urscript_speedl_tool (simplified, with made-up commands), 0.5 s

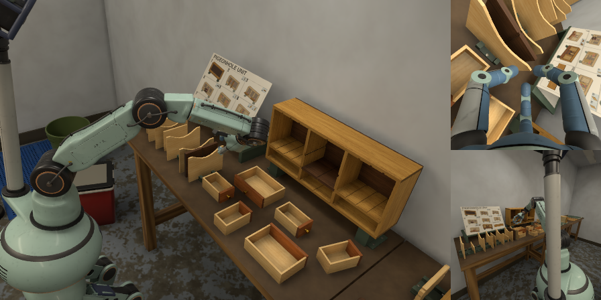R 39 767 1148, -39 66 64, 56 -38 73, 29, tips 0 -23 146, 19 11 146, -20 11 146. Base. Camera 943, 3 57 82, 100 -6 0

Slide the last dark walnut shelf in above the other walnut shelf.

speedl(in_tool([0.055, -0.003, 0.050, 0.53, -0.33, -0.70]), a=5)
rq_move(203)
set_thumb([0.000, 0.000, 0.000])
set_index([0.000, 0.000, 0.000])
set_middle([0.000, 0.000, 0.000])
set_base([0.000, 0.000, 0.000])
